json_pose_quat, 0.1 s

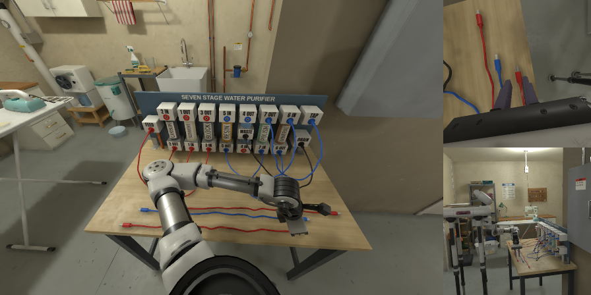R 481 -246 53, 1 -42 -91, -100 -2 0, 23. Base. Camera 255 4 594, 76 3 -65, 5 -100 0
{"arm": {"position": [0.481, -0.246, 0.053], "rotation": [0.151, 0.698, -0.683, 0.153], "gripper": 0.023}, "base": [0.000, 0.000, 0.000]}

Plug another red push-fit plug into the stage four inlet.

{"arm": {"position": [0.480, -0.250, 0.045], "rotation": [0.152, 0.692, -0.688, 0.158]}}
